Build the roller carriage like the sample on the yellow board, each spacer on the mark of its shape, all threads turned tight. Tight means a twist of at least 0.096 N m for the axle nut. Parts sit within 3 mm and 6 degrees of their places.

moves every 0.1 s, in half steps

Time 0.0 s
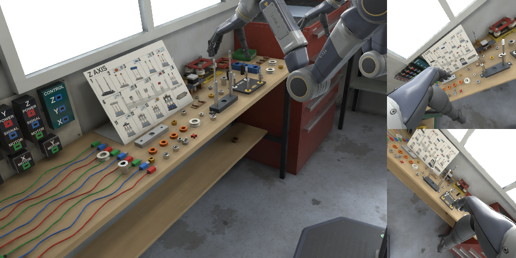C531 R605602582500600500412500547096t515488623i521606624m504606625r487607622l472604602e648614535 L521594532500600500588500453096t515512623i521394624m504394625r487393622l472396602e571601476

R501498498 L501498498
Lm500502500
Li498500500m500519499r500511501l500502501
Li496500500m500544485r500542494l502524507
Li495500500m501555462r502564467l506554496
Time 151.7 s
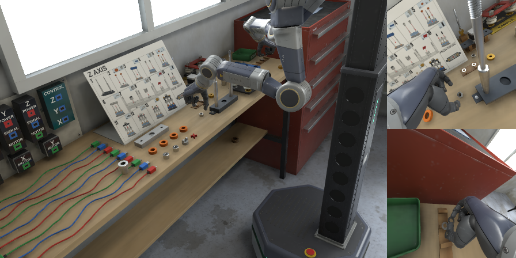C531 R582664708493599516591500541005t518532607i518560608m507545565r490541558l478541553e583607612 L491658565511599513578499437027t515482624i515424625m506457574r490460566l478461560e567620496

R469468406500464500500
R468476403500462500500
R467480401500460500500
R465482400499460502500
R465482400497460501500
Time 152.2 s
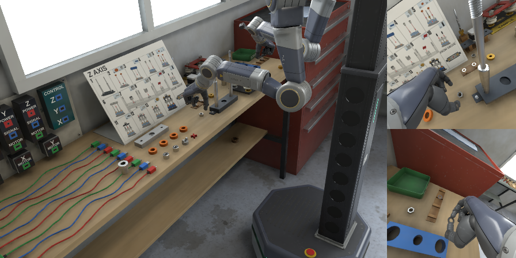C531 R572656681487598513570499572005t518532607i518560608m507545565r490542558l478541553e605619590 L491658565511599513578499437027t515482624i515424625m506457574r490460566l478461560e567620497

R467484401498460499500
R467486401498462499500
R465486400497462501500
R465486400497460501500
R465486400498460499500
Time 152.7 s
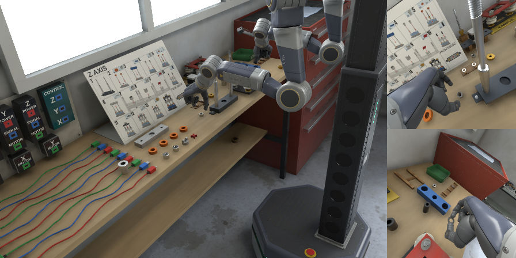C531 R562652653484598508538499593005t518532607i518560608m507545565r490542558l478541553e631622596 L491658565511599513578499437027t515482624i515424625m506457574r490460566l478461560e567620497

R465486400498460499500
R465488400498462499500
R465490400498462499500
R467494405497462501500
R470498413499464502500
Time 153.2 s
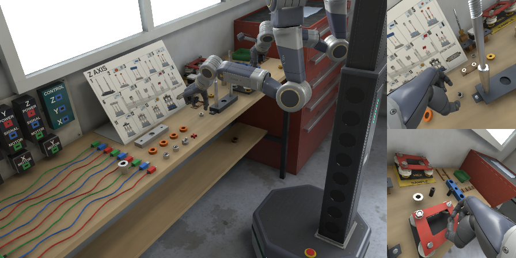C531 R552649625483599500501500600005t518532607i518560608m507545565r490542558l478541553e636621602 L491658565511599513578499437027t515482624i515424625m506457574r490460566l478461560e567620497

R476502427500472500500
R483506444500478500500
R488506465499486502500
R496502485498494499500
hold
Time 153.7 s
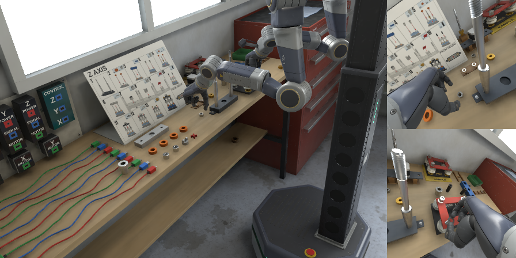C531 R547650612483599497483500598005t518532607i518560608m507545565r490542558l478541553e635621602 L491658565511599513578499437027t515482624i515424625m506457574r490460566l478461560e567620497

hold
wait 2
R502500501
R501500503
hold
R502498501
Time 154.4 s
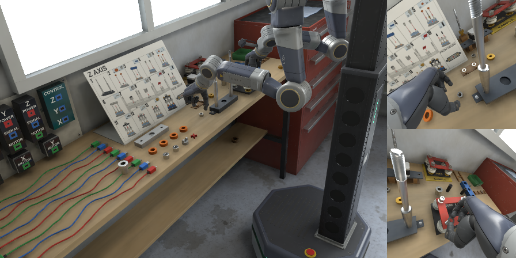C531 R547650612483599497483500598005t518532607i518560608m507545565r490542558l478541553e635621602 L491658565511599513578499437027t515482624i515424625m506457574r490460566l478461560e567620497

R503498499
hold
R503500499t500503498i501495498r500501500 L502500501t500496500i500504500
R502506501501500498500m500499501 L501516503t500495500
R499512502502500496500r500500501 L503532504i500504500
R499512502m500499502l500499501 L504536504t500496500i500504500
R500510500 L504534504t500496500i500504500
